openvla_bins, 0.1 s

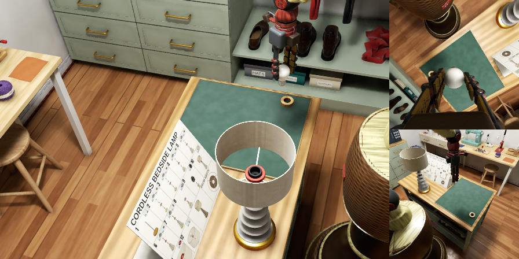R 289 -197 1502, 10 66 75, -79 51 -34, 45. Base. Camera 1383, -9 -66 -75

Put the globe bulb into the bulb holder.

122 134 108 127 121 120 84 128 128 128
